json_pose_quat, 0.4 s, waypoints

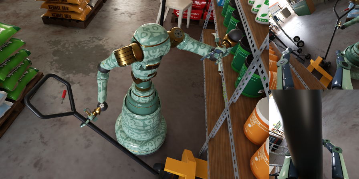R 58 -493 640, 14 -93 -33, -79 9 -60, 13, tips 0 -12 97, 0 12 97. L 353 123 1078, 6 -89 -45, -89 16 -43, 83, tips 0 50 96, 0 -49 97. Camera 760 -557 1645, -57 37 -73, 54 84 0
{"right": {"position": [0.058, -0.493, 0.640], "rotation": [0.207, 0.401, -0.708, 0.543], "gripper": 0.013, "thumb": [0.000, -0.012, 0.097], "index": [0.000, 0.012, 0.097]}, "left": {"position": [0.353, 0.123, 1.078], "rotation": [0.254, 0.458, -0.717, 0.460], "gripper": 0.083, "thumb": [0.000, 0.050, 0.096], "index": [0.000, -0.049, 0.097]}}

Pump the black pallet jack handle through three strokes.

{"right": {"position": [0.112, -0.448, 0.708], "rotation": [0.268, 0.422, -0.668, 0.552], "gripper": 0.011, "thumb": [0.000, -0.011, 0.095], "index": [0.000, 0.013, 0.097]}, "left": {"position": [0.352, 0.123, 1.078], "rotation": [0.254, 0.458, -0.718, 0.460]}}
